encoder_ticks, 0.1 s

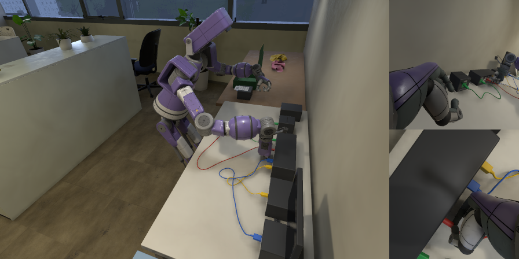R joints 76 40 -46 70 72 -89 108, 567 -229 34, 1 79 -62, 0 -62 -79, 0, tips 16 38 106, 19 52 108, 7 44 63, -10 43 56. L joints 30 57 -2 98 117 -58 -10, 463 244 143, -11 -79 -60, -94 29 -21, 9, tips 18 -30 106, 18 -64 108, 6 -44 74, -10 -40 66. Torso joints 446. Base. Camera 578 -1213 817, -33 75 -57, 93 37 -6
2909,2506,1524,2843,2863,1031,3272,0,16,38,106,19,52,108,7,44,63,-10,43,56,2385,2694,2020,3165,3378,1391,1932,9,18,-30,106,18,-64,108,6,-44,74,-10,-40,66,446,0,0,2048

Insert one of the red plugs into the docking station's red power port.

2925,2491,1522,2815,2858,1034,3260,0,21,56,95,23,35,95,7,45,63,-10,43,56,2392,2691,2014,3157,3376,1388,1931,9,18,-29,106,18,-64,107,6,-44,74,-10,-40,66,447,0,0,2048
